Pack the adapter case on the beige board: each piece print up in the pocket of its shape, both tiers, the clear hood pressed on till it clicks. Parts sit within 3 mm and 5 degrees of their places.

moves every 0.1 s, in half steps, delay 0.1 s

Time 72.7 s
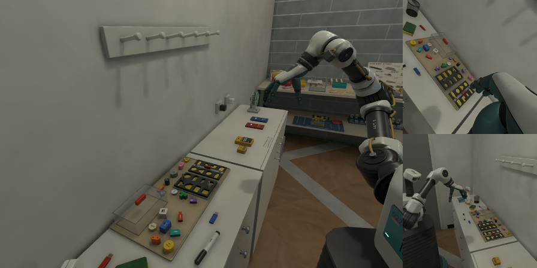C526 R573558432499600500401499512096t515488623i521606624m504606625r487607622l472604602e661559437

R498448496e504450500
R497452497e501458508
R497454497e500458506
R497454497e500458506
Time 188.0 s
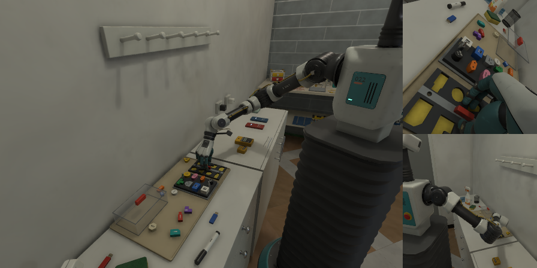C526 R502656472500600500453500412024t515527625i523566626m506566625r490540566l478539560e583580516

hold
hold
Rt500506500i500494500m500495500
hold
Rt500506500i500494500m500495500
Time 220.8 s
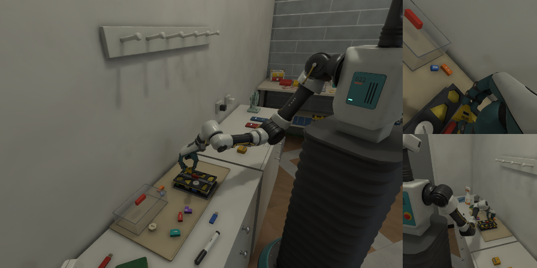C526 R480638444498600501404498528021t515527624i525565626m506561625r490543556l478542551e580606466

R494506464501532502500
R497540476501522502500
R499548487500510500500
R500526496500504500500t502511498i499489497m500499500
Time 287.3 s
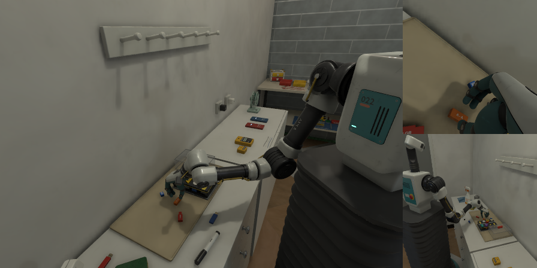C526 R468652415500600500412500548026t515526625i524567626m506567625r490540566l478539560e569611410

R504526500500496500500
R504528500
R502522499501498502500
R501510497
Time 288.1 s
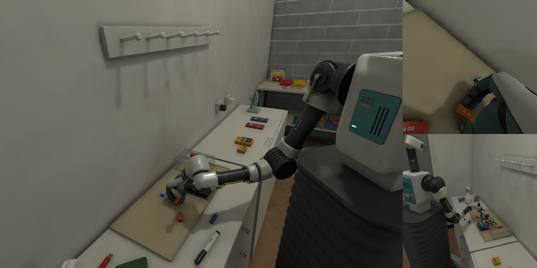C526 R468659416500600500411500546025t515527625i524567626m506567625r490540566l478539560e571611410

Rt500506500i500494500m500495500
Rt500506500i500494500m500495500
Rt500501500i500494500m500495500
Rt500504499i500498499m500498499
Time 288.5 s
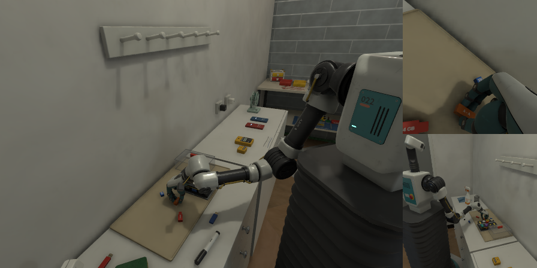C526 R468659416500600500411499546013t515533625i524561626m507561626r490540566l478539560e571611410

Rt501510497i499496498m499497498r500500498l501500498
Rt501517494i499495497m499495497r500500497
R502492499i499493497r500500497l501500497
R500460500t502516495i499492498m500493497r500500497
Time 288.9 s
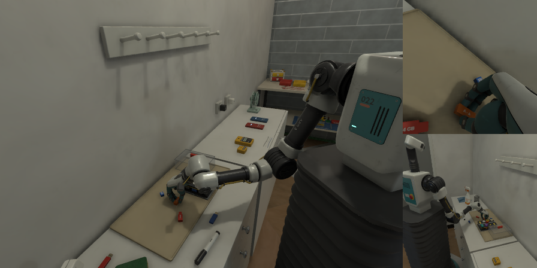C526 R468659416500600500411500546011t515534624i524561625m506561625r490540564l479539558e571611410

R502428506t502515495m500492497r500500497l501500497
R507422534r500500497
R516436567r500500497l500500498
R521460595i498492497r500500497l500500498
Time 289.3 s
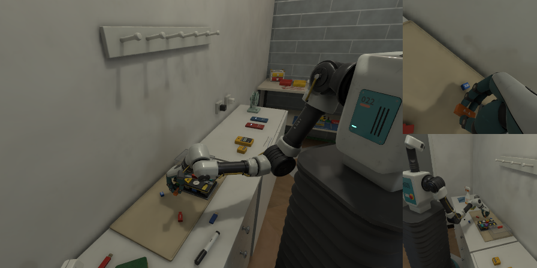C526 R469647420499600500411499546011t515534624i524560626m506561625r490540560l479539555e570611414

R523482605501500502500
R524494607r500501498l500501498
R525496604501502502500
R521504593
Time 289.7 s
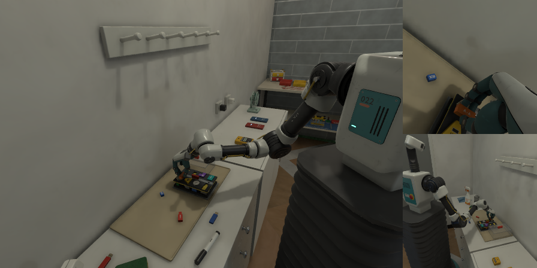C526 R473643442498600501411498546011t515534624i524560626m506561625r491540558l479540552e575607437

R516510578r499501499l500501499
R512508545
R504502516
R500498500503500501500r500502499l500501499
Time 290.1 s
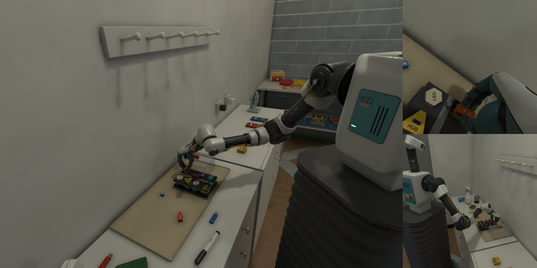C526 R476645456498600500411498546011t515534624i524560626m506561625r490541557l478541551e580599453

hold
hold
R501498497
hold
hold
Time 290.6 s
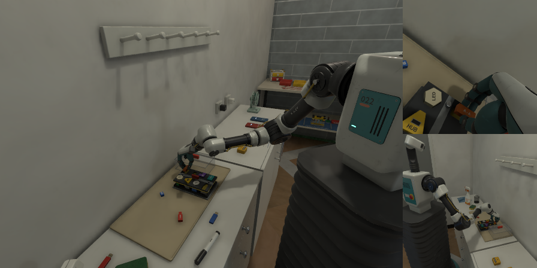C526 R476645456498600501411497546011t515534624i524560626m506561625r490543556l478542550e580599452

R501498497
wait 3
R501502497
R503508497
R501512497
R501510497
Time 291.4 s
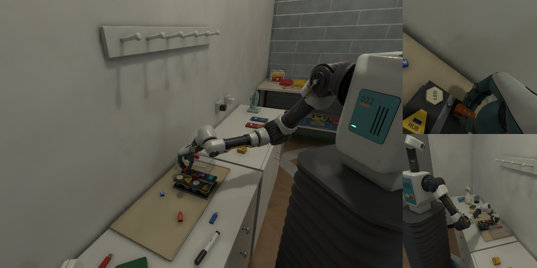C526 R476647456498600501411497546011t515534624i524560626m506561625r490543556l478542550e580600452

R501504497501500502500
R501500497
hold
hold
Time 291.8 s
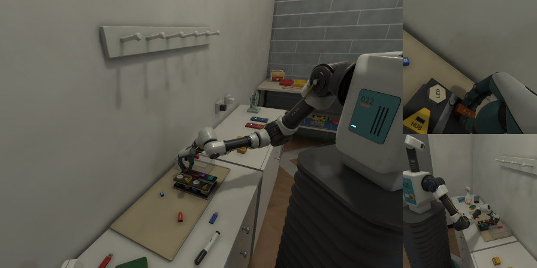C526 R476648456497600502411497546011t515534624i524560626m506561625r490543556l478542550e581600451

R499488498
R501480497
R501482497
hold
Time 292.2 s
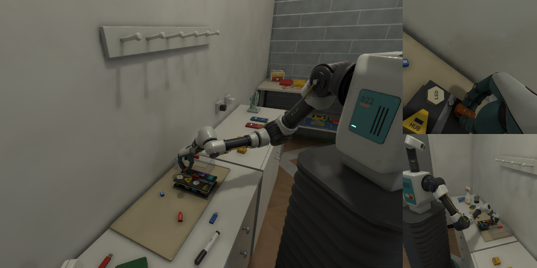C526 R476647456497600502411497546011t515534624i524560626m506561625r490543556l478542550e581600452

hold
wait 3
R498496501
hold
hold
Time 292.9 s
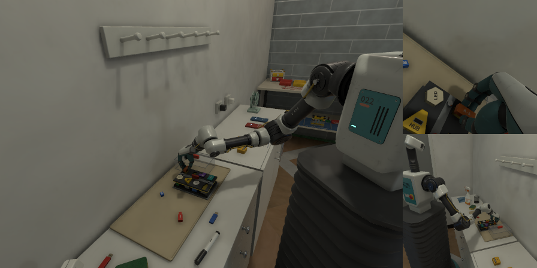C526 R476646456497600502411497546011t515534624i524560626m506561625r490543556l478542550e581599452

R501496497
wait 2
R501502497503500501500
R503506497503498503500
R503508497503498503500
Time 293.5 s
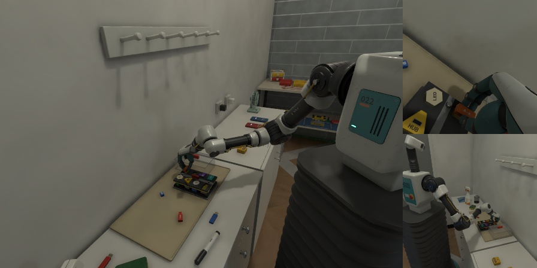C526 R476646456497600502411496546011t515534624i524560626m506561625r490543556l478542550e581600452

R501508497
R501506497
hold
hold
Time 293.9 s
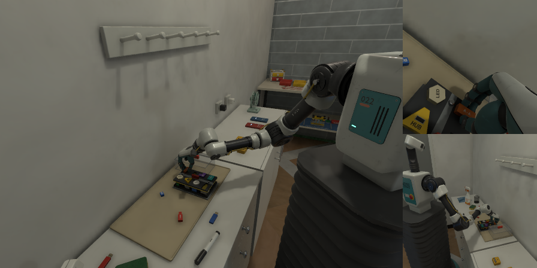C526 R476648456496600504411494545011t515534624i524560626m506561625r490543556l478542550e581601451

hold
hold
R499488498
R499478498
hold
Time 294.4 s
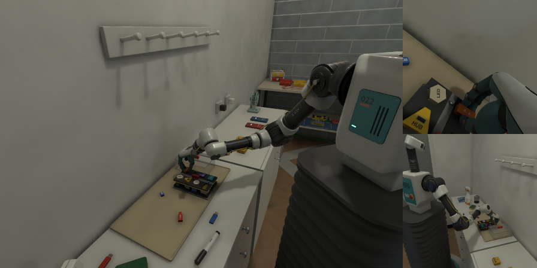C526 R477648456496600504411495545011t515534624i524560626m506561625r490543556l478542550e581601451

R501490497
hold
hold
hold
R500502500497500499500
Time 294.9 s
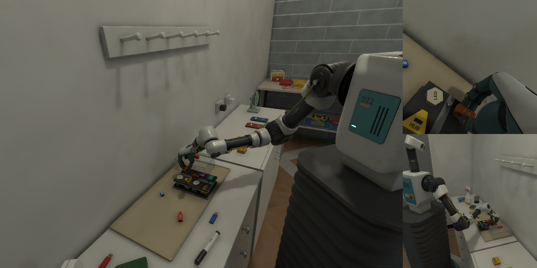C526 R477646456496600504411494545011t515534624i524560626m506561625r490543556l478542550e581600452

R500506500497500497500t501514495m499492496
R500508500497500497500
R501510497
R501506497
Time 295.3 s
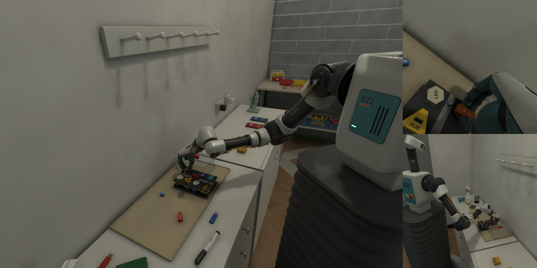C526 R477647456497600501411497546011t515534624i523560625m506560625r490543556l478542550e581600452

hold
hold
hold
Rt501513497i499493498m500494498
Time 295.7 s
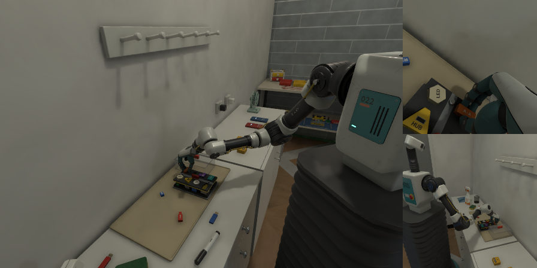C526 R477648456497600501411497546011t515534624i523560625m506560625r490543556l478542550e581600451

Rt501505499i500497499m500498499
Rt500499500i500501500m500501500
Rt500497500i500503500m500503500
Rt500496500i500505500m500504500
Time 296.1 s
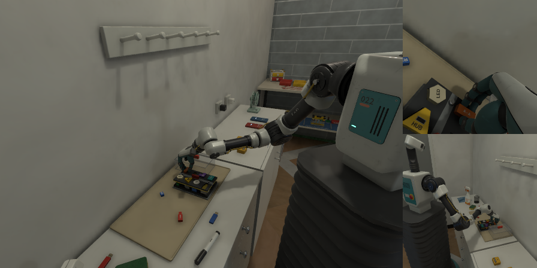C526 R477648456497600501411497546014t515532625i524561626m506561625r490543556l478542550e581600451

Rt500492500i500507500m500507500r500499504l500499503
Rt500492500m500505500
Rt500493499r500498507l501498506
Rl500499503
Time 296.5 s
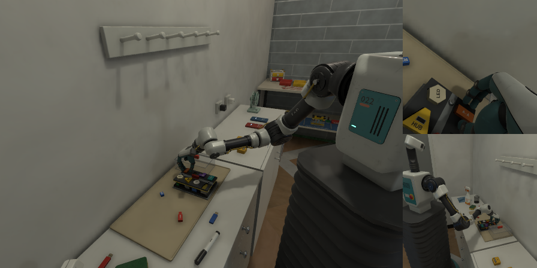C526 R477648456497600501411497546028t515525625i524568626m506568625r490542559l478541553e581600451

Rr500501503l501498503
Rr500500502l501499503
Rr500500502
R501496497t501500501
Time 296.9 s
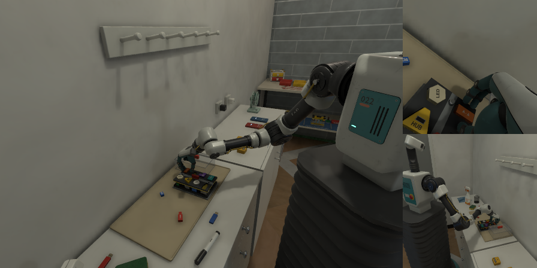C526 R477648456497600501411497546031t515523624i524569626m506568625r490541564l479539558e581600451

R498478486500498500500t501501501r500499501l500500501
R499456470500494500500
R496460441500484500500t500502500
R496484415499478498500
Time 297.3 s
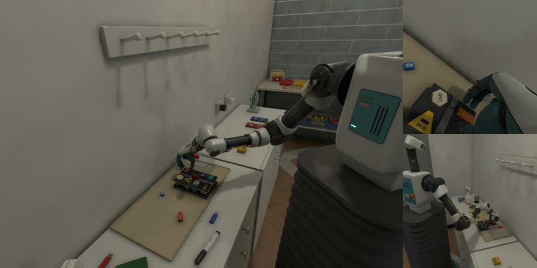C526 R476643452497600501410497543030t516523624i524569626m506568625r490540566l479539559e581600452

R495502398499474498500
R494506395499472498500t500501500
R492508395500472500500
R493508399500474500500
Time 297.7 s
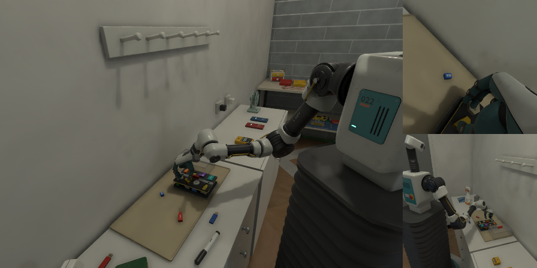C526 R475644432498600501403498525029t515525624i524569626m506568625r490540566l479539559e579607439

R495508398499474498500
R495508396499472498500
R495508396499472498500
R496510400500474500500
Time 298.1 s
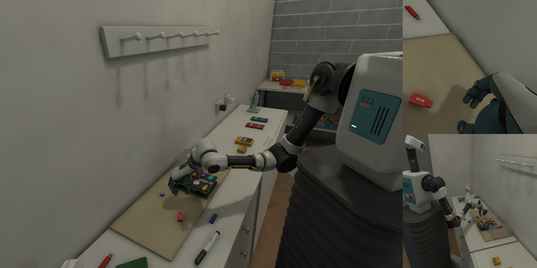C526 R474646410499600500400499505028t516525624i524569626m506568625r490540566l479539559e577612420

R496522415500478500500
R498536436500484500500
R498528464500490500500
R500512485
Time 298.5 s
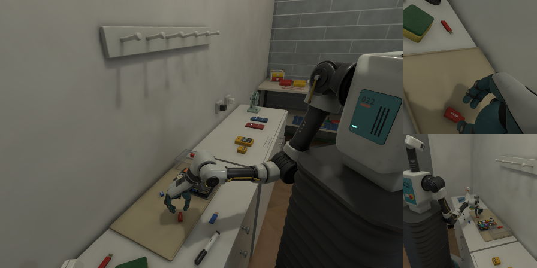C526 R473652394500600500400500491028t516525624i524569626m506568625r490540566l479539559e576613406

hold
hold
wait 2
R504498498
hold
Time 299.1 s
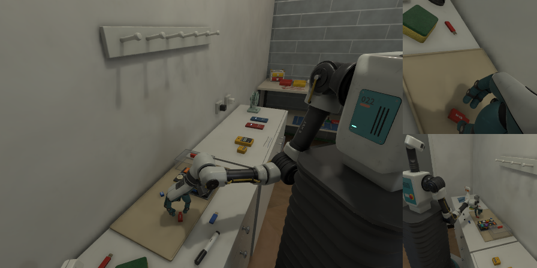C526 R472653394499600500400499490028t516525624i524569626m506568625r490540566l479539559e576613404

hold
hold
R504512498
R504528498499502498500
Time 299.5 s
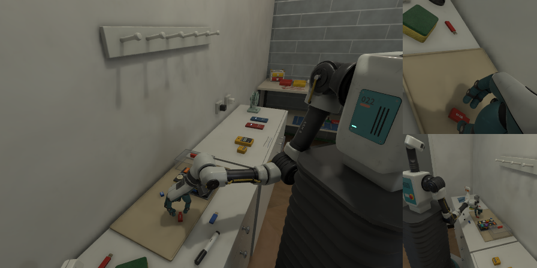C526 R473653394499600500400499490028t516525624i524569626m506568625r490540566l479539559e576613405

R504532498
R499520498
R501510497
hold
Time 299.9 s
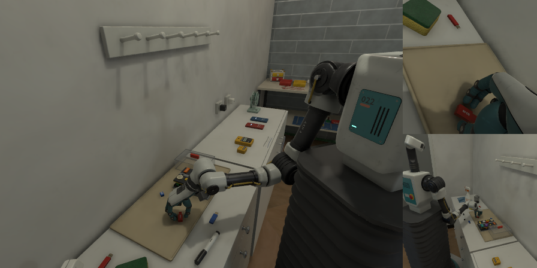C526 R473659394500600500400500491028t516525624i524569626m506568625r490540566l479539559e576613404

R502498499
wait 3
Rt499505500i500494500m500495500
hold
Rt500505500i500494500m500495500
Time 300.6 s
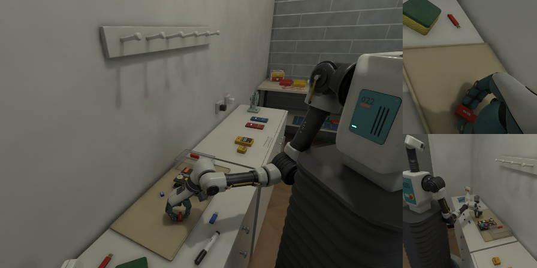C526 R473659394500600500400500491023t515527624i524566626m506566625r490540566l479539559e576613404

Rt500504500i500494500m500495500
Rt500504500i500494500m500495500
Rt500499500i500498500m500495500
Rt501505499i499497499m500499499
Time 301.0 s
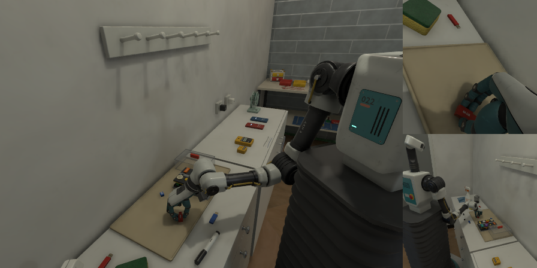C526 R473659394500600500400500491015t515530625i524560626m506561626r490540566l479539559e576613404

Rt501512497i499495498m500497498r500500498l500501498
R505494502t502517495i499493497m500496497r500500497l501500497
R516478517501508502500m500494497r500500497l501501497
R530462535501520502500t501515495i498491497m500493497r500500497l501501497
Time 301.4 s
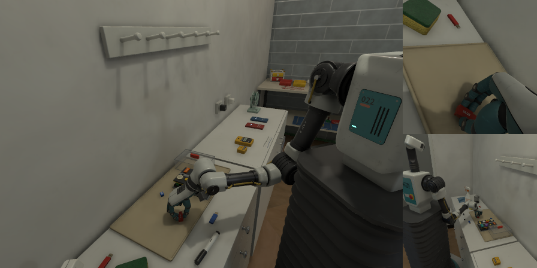C526 R473659394500600500400500491013t515532624i524560626m506561625r490540563l479539557e576613405

R543454554501530502500r500500497
R556456568500534500500r500500497l500500498
R558458574500538500500
R557460572500538500500r500501497l500500498
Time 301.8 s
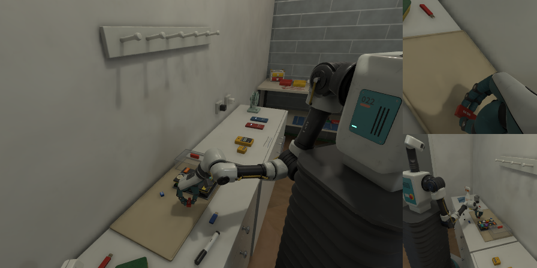C526 R483650407499600500401499513013t515532624i523560626m507561625r490540560l479540554e585615412

R557460572500538500500
R556464570500536500500
R547486558502532499500r499501498l500501499
R535508544502524499500
